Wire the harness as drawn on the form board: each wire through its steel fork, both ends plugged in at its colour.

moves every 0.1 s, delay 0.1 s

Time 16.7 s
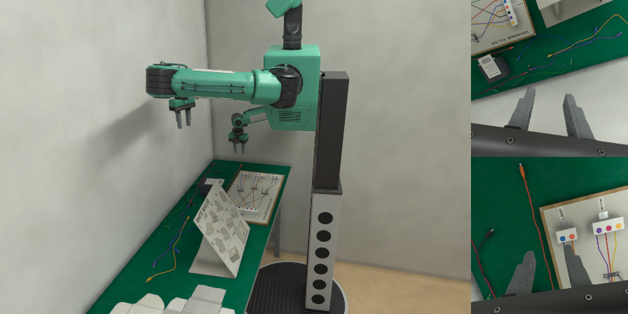C524 R503714732504599512594500467031e591636731 L442634615500600499427500432030e441562525

R501507515503500499494 L514547518501515501494e496526524
R501507514504499499500e497501500 L515548518501515501500e498525526
R501507514504499499496e495502500 L515547518500515500496
R501507515503499499500e495502500 L515547518500515500500
R501506515503499499497 L514547518501515500497
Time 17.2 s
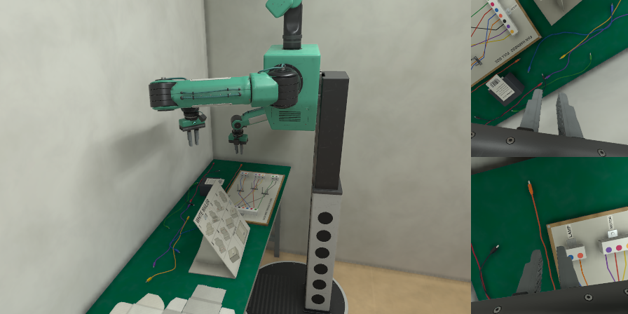C524 R503718741506598518595500468020e588636731 L450660626500600499411500455020e440576540

R501507515503500499500 L515547518501515500500
R501507515503500500500 L515547517501515500500
R501507514503499500500 L515547517501515501500e508530529
R501506514504499499500 L514548518500515501500e510528530
R501506515504499499500 L514547519500515500500e512530530
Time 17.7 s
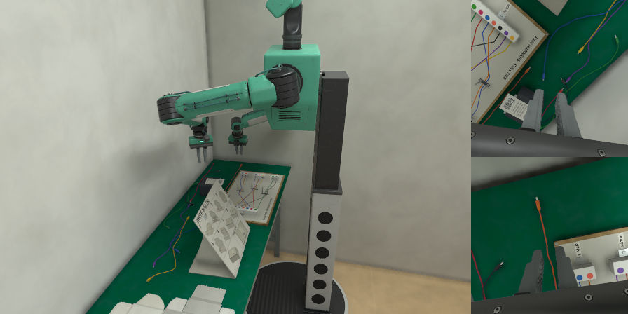C524 R503722749507597523595500469017e586636732 L457686636500600500402500482017e444593554

R501507515503499499500 L515547518501514500500e514531528
R501507515503499499500 L515548517501515500500
R501506514503499499500 L514547518501515500500
R502507514503500499500 L515547518500515500500
R501507514504500500500 L514546517500514501500e525530529
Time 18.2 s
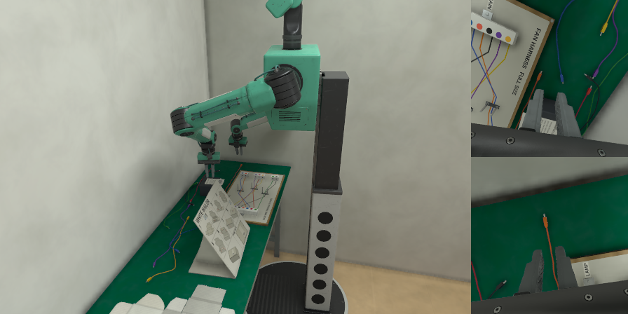C524 R504727758509595529596500471017e583637732 L465713646501600500401501510017e454611569

R500510513503499500500 L512544516501513501500e528534523
R501514510502499499500 L510542513501511501500e530538516
R501520506502500499500 L508539507501507500500
R501523502 L504534502
R501520500 L501524500e521522505
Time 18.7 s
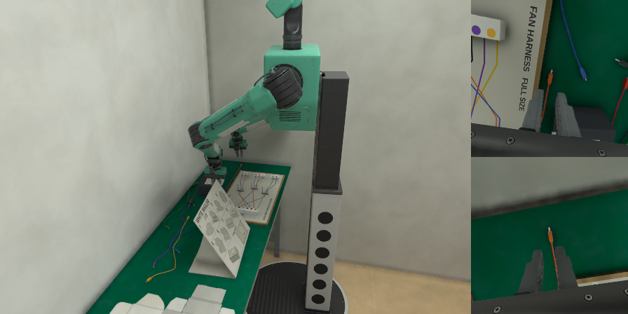C524 R504736764510594533596500471017e579641729 L470736653501600500405501530017e469628577

R500514499 L501515499500500501500e516517502
R501506499 L501507498e509509501
hold
R501498500
hold
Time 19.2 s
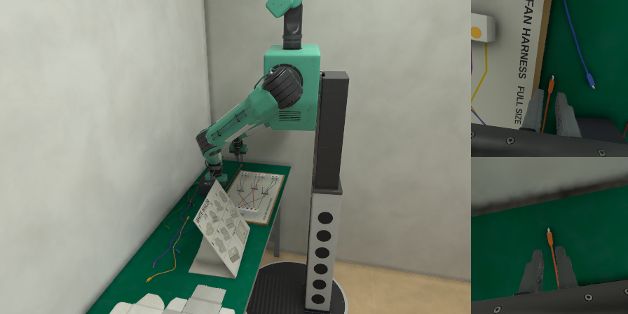C524 R504741764510594533596500471017e577643728 L470742653500600500405500530017e473632577

hold
hold
hold
L501498498
hold
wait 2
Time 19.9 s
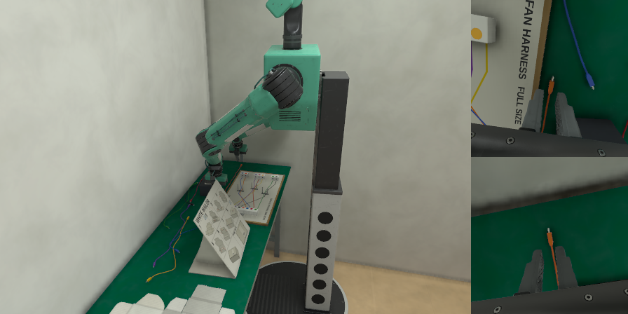C524 R504741764510594533596500471017e577643728 L470742653500600500404500530017e472632577

R502503502 L501503500
R503508505 L500508501
R504514508 L500515501500501500500
R504518509500499501500 L500519501
R504517505 L500517501
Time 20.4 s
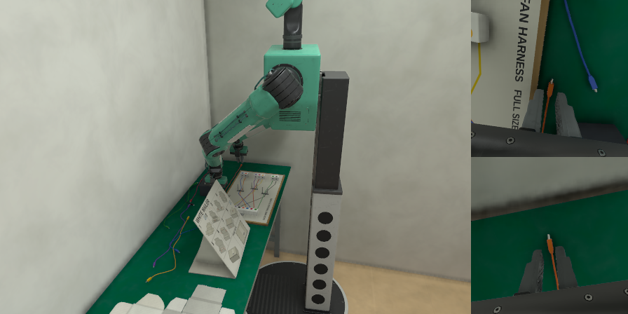C524 R505747768510594533596500472017e574644727 L470748654500600500405500531017e478636580

R503513501 L501511500
R501509500 L501505498
R500506499
R501503499
hold
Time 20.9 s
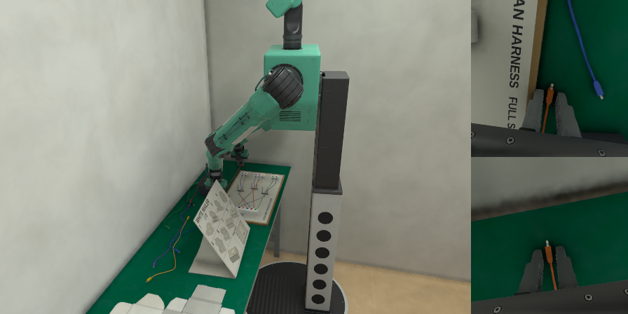C524 R505752768509594533596500472018e572646725 L470751654500600500405500531017e481637582

hold
hold
hold
L501498500
L501496500
L500495499
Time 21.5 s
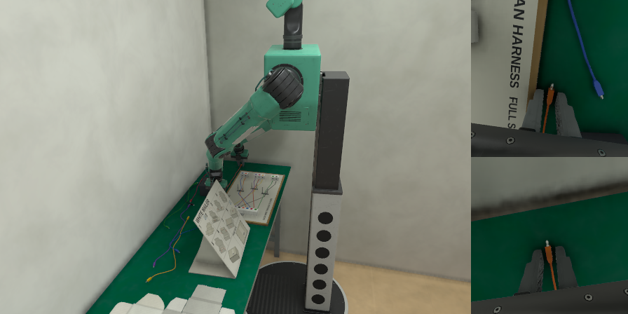C524 R505752768509594533596500472018e572646725 L470751654500600500405500531017e481637582

L500495499
hold
hold
R501502499500500500483 L501499499500500500483
hold
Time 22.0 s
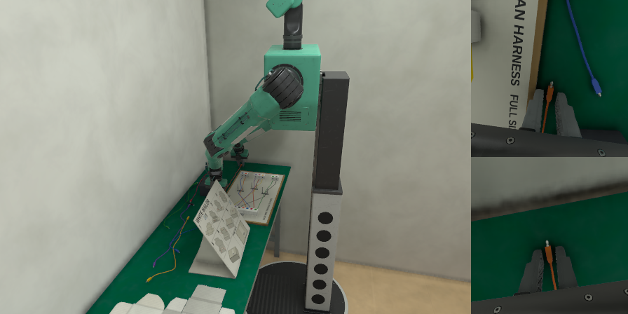C524 R505752768510594533596500472018e572646725 L470750654500600500405500531016e480637581

hold
hold
hold
hold
R499502499
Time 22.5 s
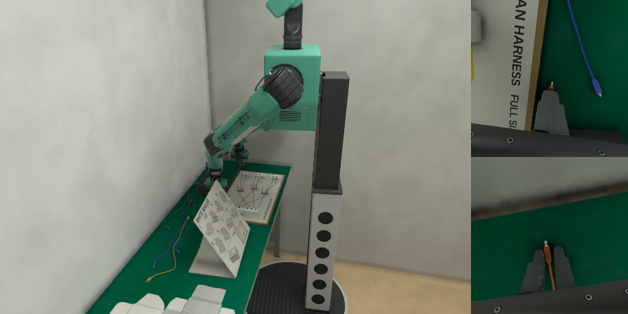C524 R506752768510594533596499472006e572646725 L470750654500600500405500531000e480637581

hold
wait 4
L500500500500500500516
hold
hold
hold
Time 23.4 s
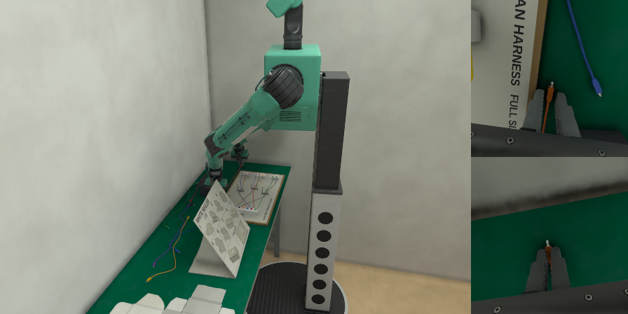C524 R506752768510594533596499472006e572646725 L470750654500600500405500531016e480637582

L500497499
L500492499
L500486499
L501479499
L500478499e482487493
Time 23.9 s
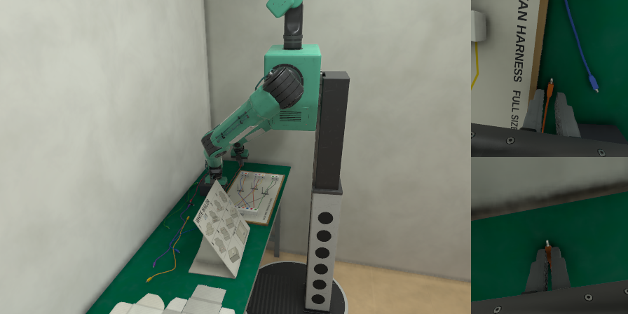C524 R506752768510594533596499472006e572646725 L470744654500600500405500530016e475634579

L500483500e487489496
L500490499e494494498
L501495499
hold
hold
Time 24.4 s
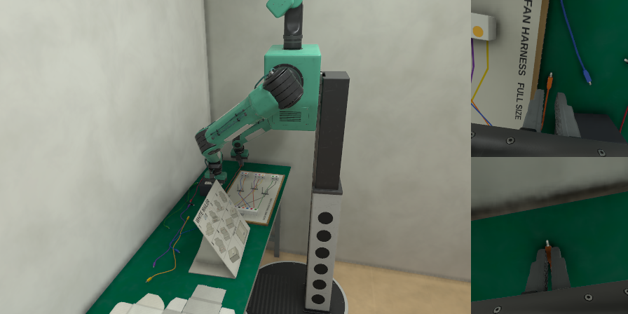C524 R506752768510594533596499472006e572646725 L470740654500600500405500530016e472631578

hold
hold
hold
L501500500
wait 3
L500505500
L500512499
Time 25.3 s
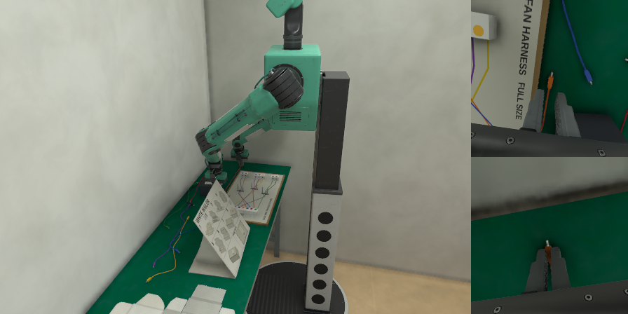C524 R506752768510594533596499472006e572646725 L470740654500600500405500530016e473631578

L500520499
L499524499501499500500
L500519499
L500512499
L500506499
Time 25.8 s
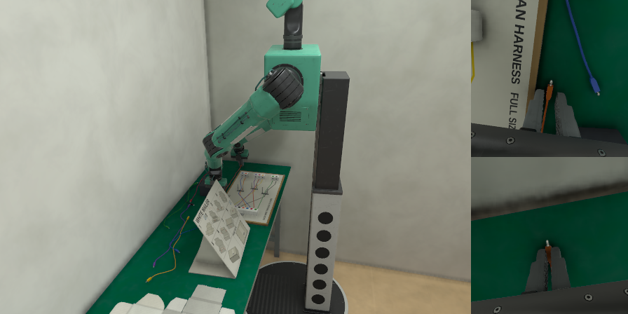C524 R506752768510594533596499472006e572646725 L470750654500600500405500530016e481637582

L500501500
L501499500
hold
hold
L500498499
L500496499
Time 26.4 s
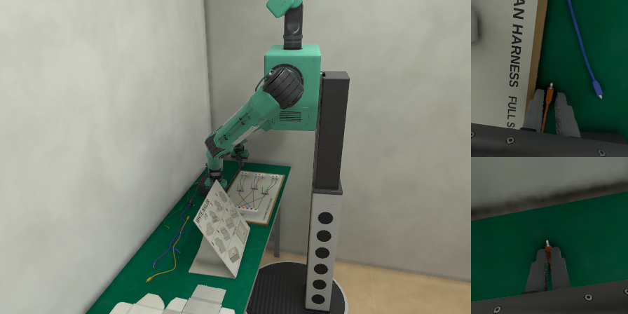C524 R506752768510594533596499472006e572646725 L470751654500600501405500530016e481637582

L500495499
L501495500
hold
hold
L500499499500500500484
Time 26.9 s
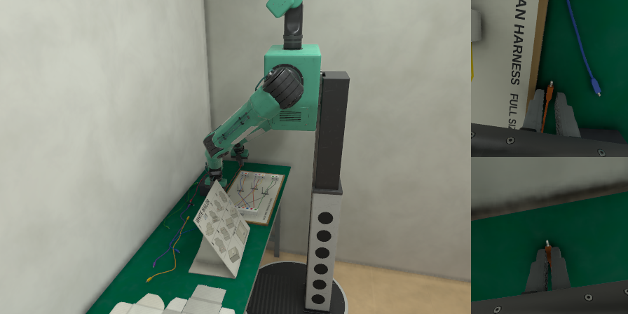C524 R506752768510594533596499472006e572646725 L470749654500600501405500530016e480637581

hold
hold
hold
hold
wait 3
L501500499500500500516
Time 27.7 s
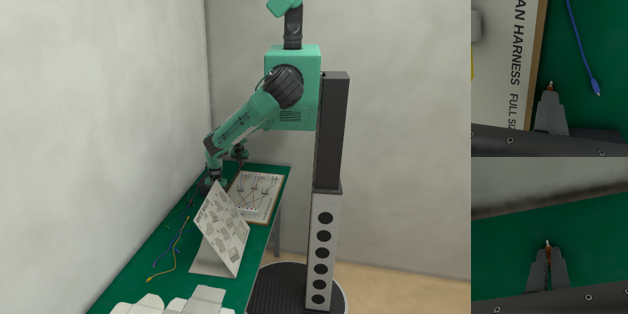C524 R506752768510594533596499472006e572646725 L470749654500600501405500530000e479637581

hold
L500496500
L500490500
L500482499e485489495
L500477499
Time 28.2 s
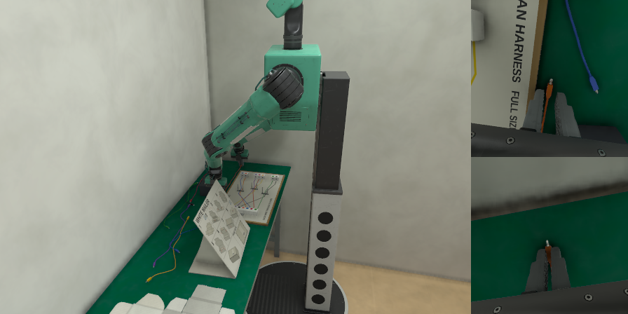C524 R506752768510594533596499472006e572646725 L470746654500600501405500530016e476634579

L500480499
L501487499
L501493499
hold
hold
